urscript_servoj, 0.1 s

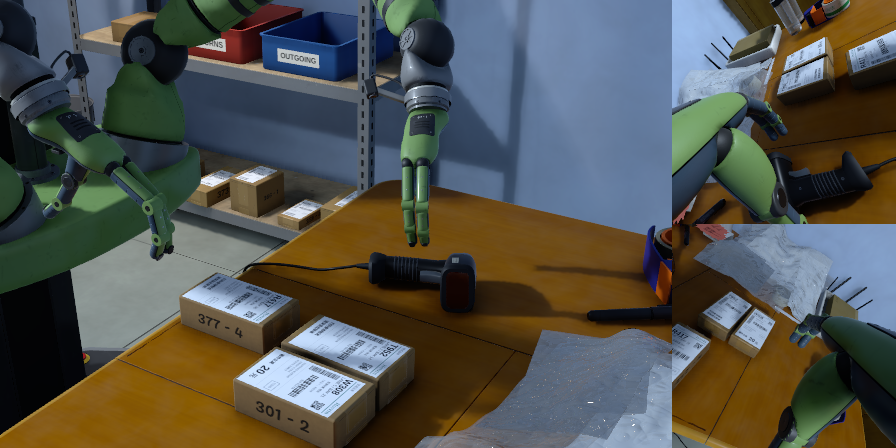R joints -63 -14 -60 129 -62 32 40, 497 -330 204, 0 0 -100, 100 -1 0, 118, tips 15 -47 128, 23 130 131, 7 130 131. L joints 18 43 38 93 -25 30 -44, 693 80 108, 10 -1 -99, -42 91 -6, 109, tips 15 21 143, 23 -102 144, 6 -103 144. Torso joints 351. Camera 1247 -1004 685, -49 76 -43, 84 54 -1
servoj([-1.0937, -0.2500, -1.0461, 2.2560, -1.0814, 0.5584, 0.6970]) # right
rq_move(0) # right
set_thumb([0.015, -0.047, 0.128]) # right
set_index([0.023, 0.130, 0.131]) # right
set_middle([0.007, 0.130, 0.131]) # right
servoj([0.3150, 0.7591, 0.6707, 1.6148, -0.4413, 0.5316, -0.7671]) # left
rq_move(21) # left
set_thumb([0.015, 0.021, 0.143]) # left
set_index([0.023, -0.102, 0.144]) # left
set_middle([0.006, -0.103, 0.144]) # left
set_torso([0.351])

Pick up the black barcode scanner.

set_thumb([0.015, -0.047, 0.129]) # right
servoj([0.3152, 0.7671, 0.6660, 1.6168, -0.4452, 0.5222, -0.7685]) # left
set_index([0.023, -0.103, 0.144]) # left
set_middle([0.006, -0.102, 0.144]) # left
